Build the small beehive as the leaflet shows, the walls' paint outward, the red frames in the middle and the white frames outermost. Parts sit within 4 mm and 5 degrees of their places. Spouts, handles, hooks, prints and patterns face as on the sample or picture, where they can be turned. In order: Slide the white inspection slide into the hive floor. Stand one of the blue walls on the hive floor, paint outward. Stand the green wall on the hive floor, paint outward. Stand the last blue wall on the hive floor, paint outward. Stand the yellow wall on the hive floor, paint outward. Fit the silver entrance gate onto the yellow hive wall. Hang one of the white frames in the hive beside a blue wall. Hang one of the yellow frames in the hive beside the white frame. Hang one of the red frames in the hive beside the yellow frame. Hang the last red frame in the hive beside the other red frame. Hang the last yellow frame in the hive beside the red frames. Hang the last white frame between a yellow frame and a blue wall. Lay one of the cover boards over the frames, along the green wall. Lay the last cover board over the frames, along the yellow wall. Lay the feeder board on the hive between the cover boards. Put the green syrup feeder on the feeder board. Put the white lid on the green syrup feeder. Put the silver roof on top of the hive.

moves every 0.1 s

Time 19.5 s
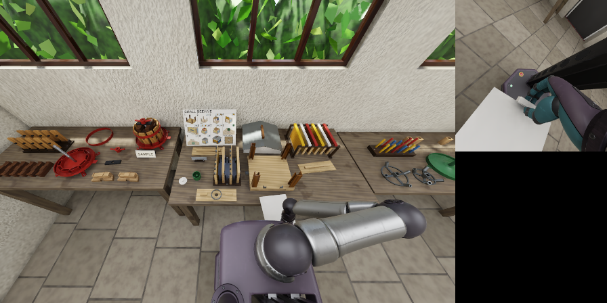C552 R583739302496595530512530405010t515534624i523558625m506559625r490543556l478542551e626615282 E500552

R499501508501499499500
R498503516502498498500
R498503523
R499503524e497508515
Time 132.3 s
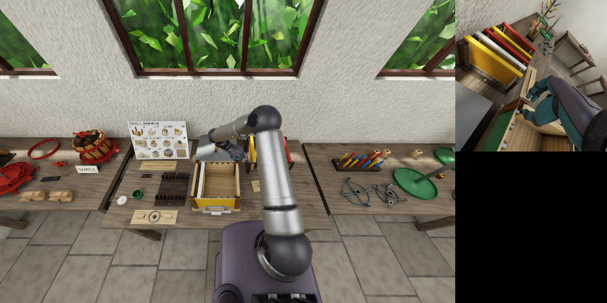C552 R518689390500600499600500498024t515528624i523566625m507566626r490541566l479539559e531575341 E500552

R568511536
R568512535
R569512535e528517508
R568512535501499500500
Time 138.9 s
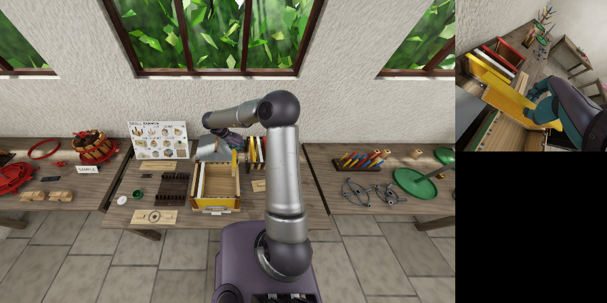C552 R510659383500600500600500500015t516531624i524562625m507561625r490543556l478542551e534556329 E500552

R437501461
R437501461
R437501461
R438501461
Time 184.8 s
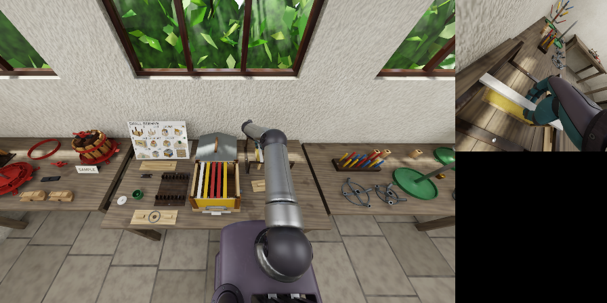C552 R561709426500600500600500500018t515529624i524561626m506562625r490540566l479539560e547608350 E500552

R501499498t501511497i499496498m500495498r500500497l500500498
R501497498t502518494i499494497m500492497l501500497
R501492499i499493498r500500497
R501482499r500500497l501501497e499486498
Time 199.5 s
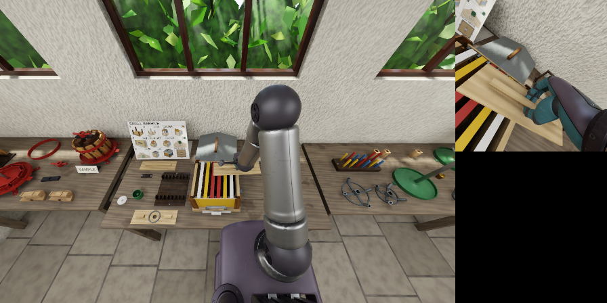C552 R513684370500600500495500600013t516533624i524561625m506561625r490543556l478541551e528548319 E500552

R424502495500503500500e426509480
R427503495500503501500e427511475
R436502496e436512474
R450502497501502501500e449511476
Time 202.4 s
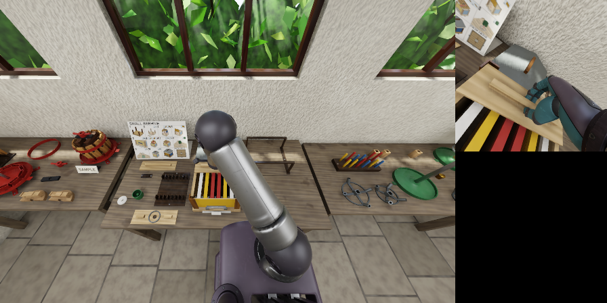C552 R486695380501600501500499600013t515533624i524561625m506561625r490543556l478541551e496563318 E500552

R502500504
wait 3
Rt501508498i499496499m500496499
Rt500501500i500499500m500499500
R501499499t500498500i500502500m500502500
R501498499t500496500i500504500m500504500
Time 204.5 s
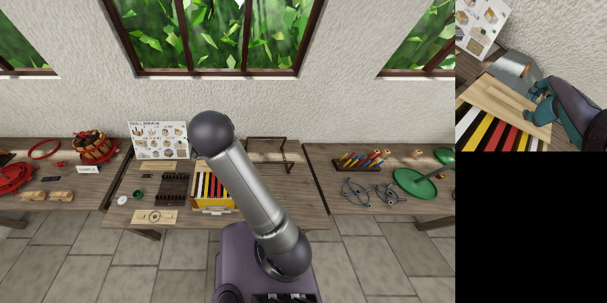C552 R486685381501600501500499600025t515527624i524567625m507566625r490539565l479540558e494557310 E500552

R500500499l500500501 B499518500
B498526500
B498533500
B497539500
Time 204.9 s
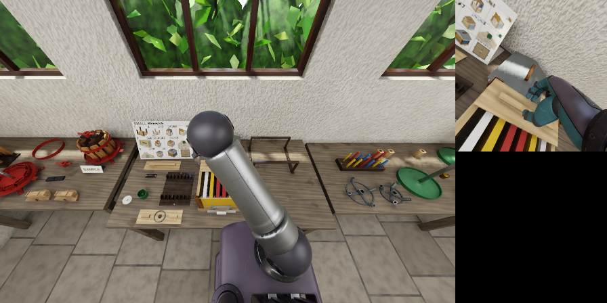C552 R485685381501600501500499600025t515527624i524567625m507566625r490540566l478540559e493557309 E500552

B497545500
B496551500
B496556500
B496560500
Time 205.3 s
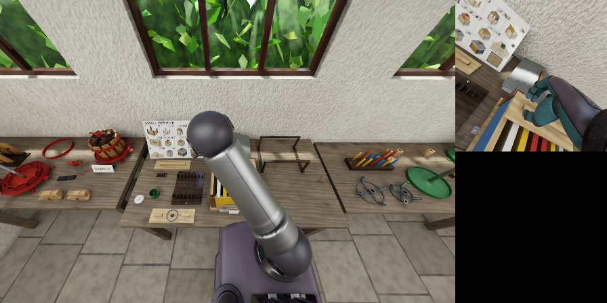C552 R486685381501600501500499600025t515527624i524567625m507566625r490540566l478540559e494557310 E500552

B496563500
B495566500
B495568500
B495570500
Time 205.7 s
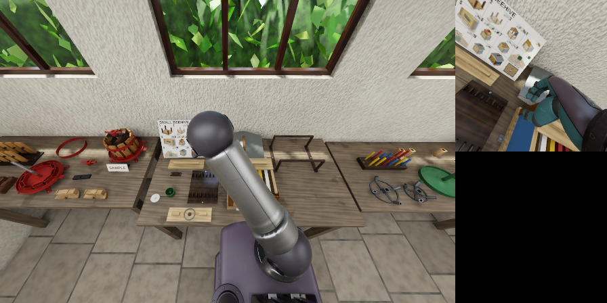C552 R486685381501600501500499600025t515527624i524567625m507566625r490540566l478540559e494557310 E500552

B495570500
B495570500
B496568500
B496566500
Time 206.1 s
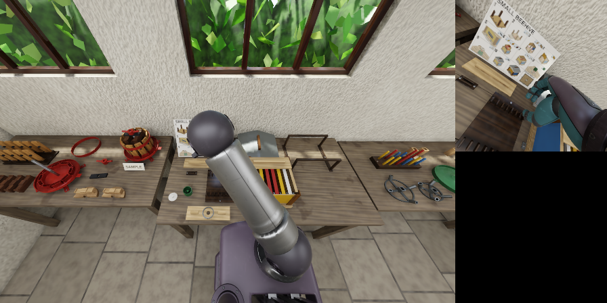C552 R486685381501600501500499600025t515527624i524567625m507566625r490540566l478540559e494557310 E500552

B496563500
R502499499500500501500 B496559500
B496555500
B496550500
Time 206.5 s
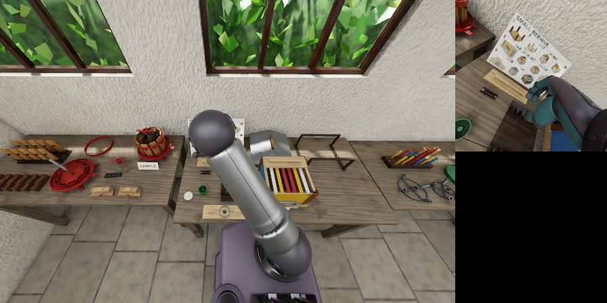C552 R486685381500600501500499600025t515527624i524567625m507566625r490540566l478540559e496556310 E500552

B497544500
B498537500
B498531500
B498524500
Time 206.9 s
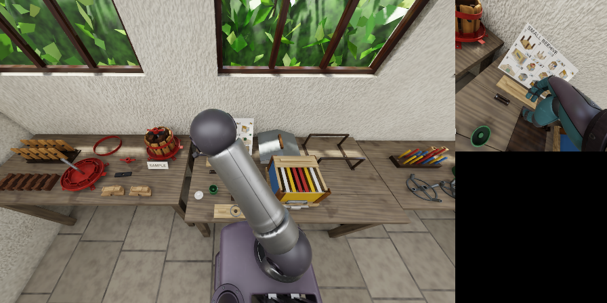C552 R487685381500600501500499600025t515527624i524567625m507566625r490540566l478540559e496556310 E500552

B499517500
B499509500
hold
hold
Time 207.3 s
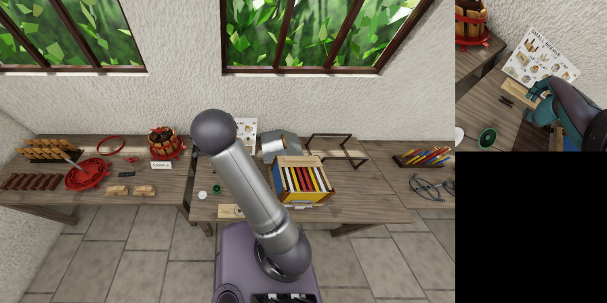C552 R487685381500600501500499600025t515527624i524567625m507566625r490540566l478540559e496556310 E500552

hold
hold
hold
R503508506t500499500i500501500m500501500
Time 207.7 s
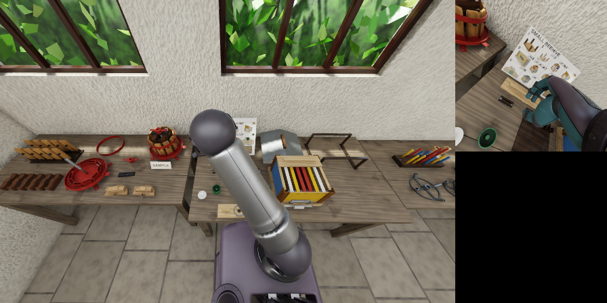C552 R486685381500600501500499600025t515527624i524567625m507566625r490540566l478540559e495556310 E500552

R507518513
R512531524
R514542532m500501500
R515548538
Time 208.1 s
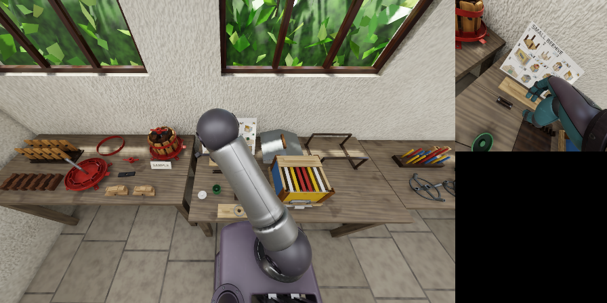C552 R488692388501600501500499600027t515526624i524568625m507567625r490540566l478540559e498562319 E500552

R516552540
R516552541
R517553541
R517553541
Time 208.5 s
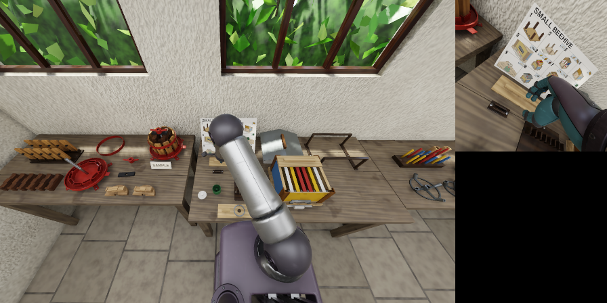C552 R493709400500600500500500600027t515526624i524568625m507568625r490540566l478540559e502578333 E500552

R517553541500500500500
R516552540
R515550538
R513542532
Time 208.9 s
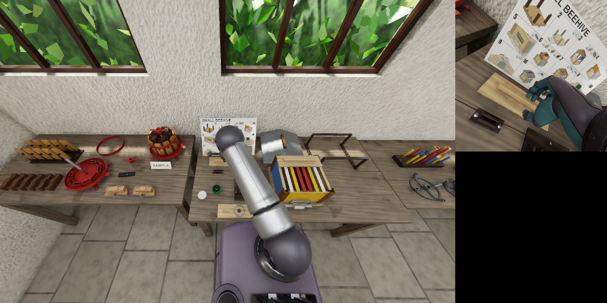C552 R498725413501600500500500600027t515526624i524568625m507568625r490540566l478540559e505597341 E500552

R510533525
R507520515
hold
hold
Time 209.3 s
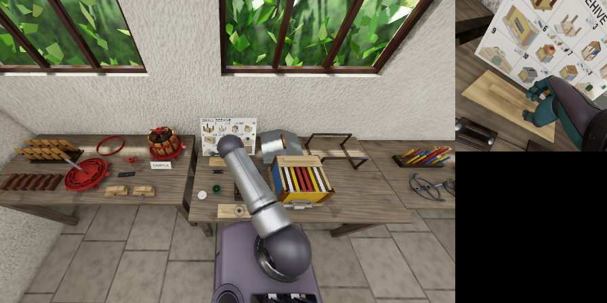C552 R500734419501600500500500600027t515526624i524568625m507568625r490540566l478540559e506609343 E500552

hold
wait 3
R501499500
R502498500
hold
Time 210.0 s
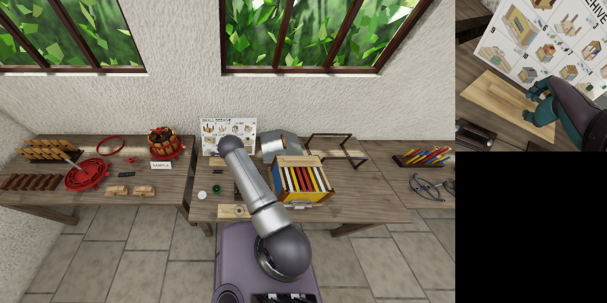C552 R500734420501600500500500600027t515526624i524568625m507568625r490540566l478540559e506609343 E500552

hold
R501499499
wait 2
R501507499500500501500
R502514499
R502521499
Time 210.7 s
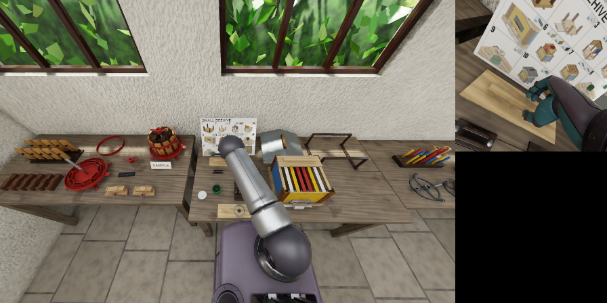C552 R500736420500600500500500600027t515526624i524568625m507568625r490540566l478540559e507610344 E500552

R502521499
R501515499
hold
hold
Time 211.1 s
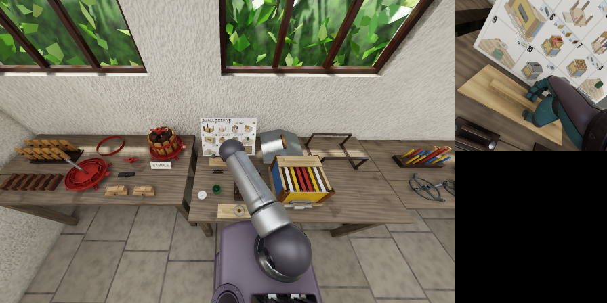C552 R501741420500600500500500600027t515526624i524568625m507568625r490540566l478540559e507616344 E500552

hold
hold
Rt500505500i500495500m500495500
hold
Ri500494500m500495500
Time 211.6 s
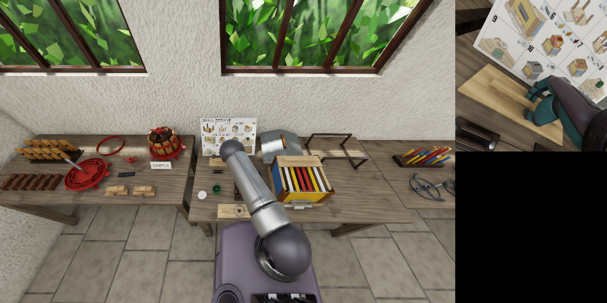C552 R501742420500600500500500600020t515529624i524564626m507565625r490540566l478540559e507616344 E500552

Rt500504500i500494500m500495500
Rt500504500i500494500m500495500
Rt500499500i499499500m500495500
Rt501506498i499497498m500498498r500500499
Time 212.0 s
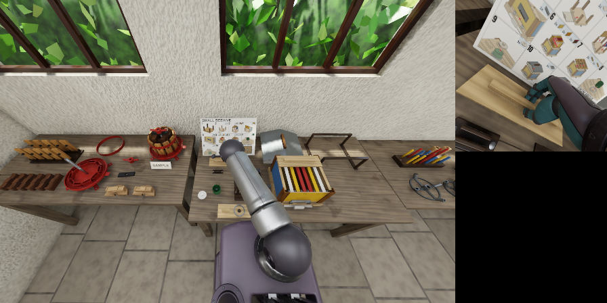C552 R501742420500600500500500600016t515530625i524561626m507560626r490540566l478540559e507616344 E500552

Rt501513495i498494497m499496497r500500497l501500498
R501497499t502519494i499492497m499494497
R501491499m499493497r500500497l501500497
R502481499r500500497
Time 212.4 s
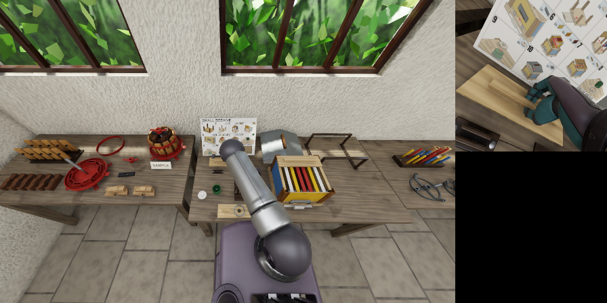C552 R501741420500600500500500600013t515533624i524560625m506561625r490540563l479540556e507616344 E500552

R505469497i498491497l501500498
R512453494t501515495r500500497l500500498
R520441490
R530436484r500501497l500500498
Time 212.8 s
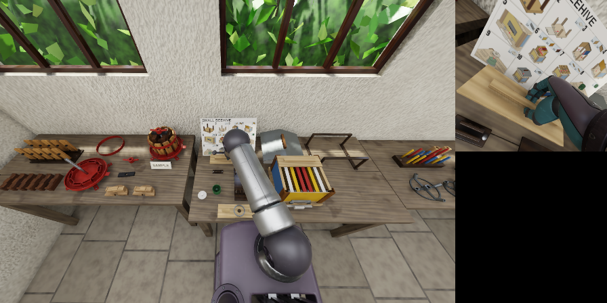C552 R504727418500600500500500600013t515532624i523560625m506561625r490540560l479540554e511603344 E500552

R538437479
R546443475r500501498l500501498
R552447473
R556451471r500501498l500501498
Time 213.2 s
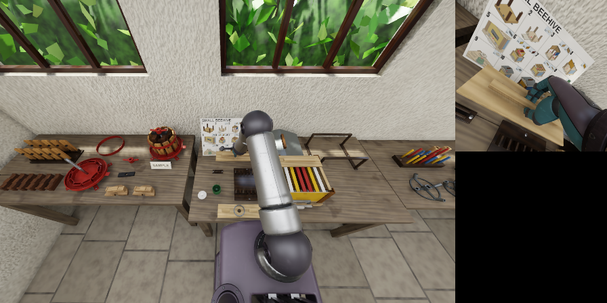C552 R518709411500600500500500600013t515532624i523560625m506561625r490541558l478541552e526582343 E500552

R557453470
R557454469
R558455469r499501499l500501499
R558456469
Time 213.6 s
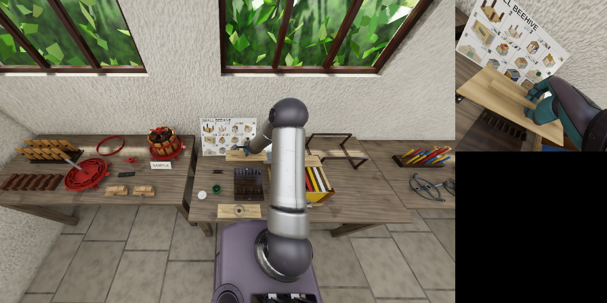C552 R535695402500600501500499600013t515532624i523560625m506561625r490542556l478541551e545567337 E500552

R559458469
R561462468
R563467467
R566474465
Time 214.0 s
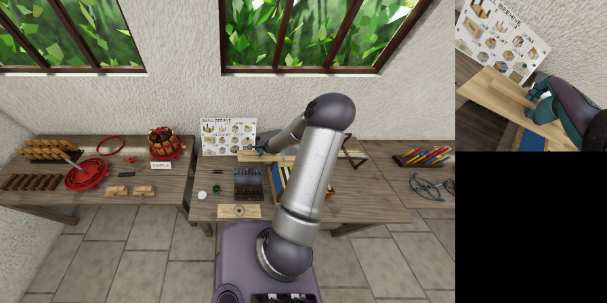C552 R554684393500600500500500600013t515532624i523560625m506561625r490542556l478542550e562556325 E500552

R567481464
R569489464500499500500
R569496464
R569503464
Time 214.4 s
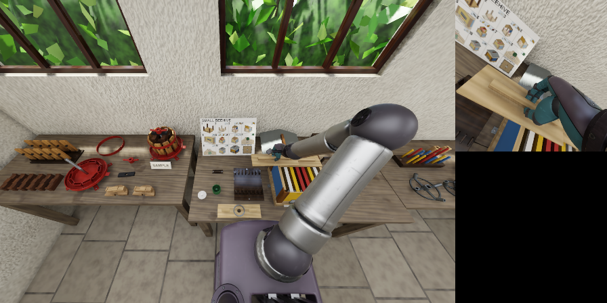C552 R575681382500600500499500600013t515532624i523560625m506561625r490542556l478542550e582553311 E500552

R569507463
R569509463
R569509463
R569509464
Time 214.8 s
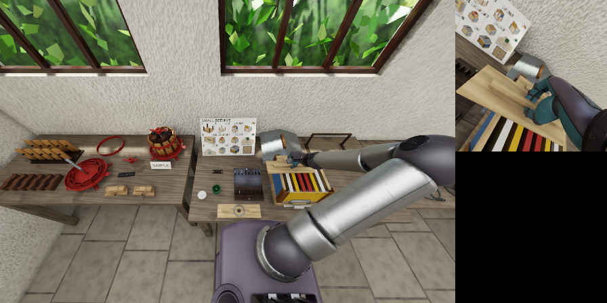C552 R596683372500600500499500600013t515532624i523560625m506561625r490542556l478542550e601559295 E500552

R566509465
R557507469
R545506475
R528503484
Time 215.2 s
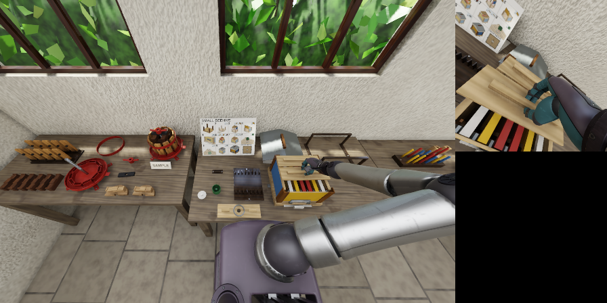C552 R613686363499600500499500600013t515532624i523560625m506561625r490542556l478542550e613568278 E500552

R514501491
hold
hold
hold
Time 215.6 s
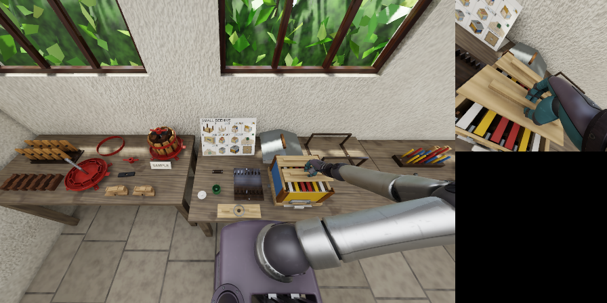C552 R616686361500600500499500600013t515532624i523560625m506561625r490542556l478542550e615570274 E500552

hold
hold
R498499500
R497499500
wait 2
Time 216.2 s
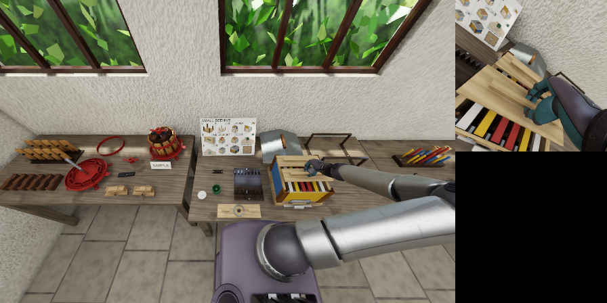C552 R616687361500600500499500600013t515532624i523560625m506561625r490542556l478542550e615569275 E500552

hold
hold
R499502488500501498500
R499505477500501497500
R500510471500501496500
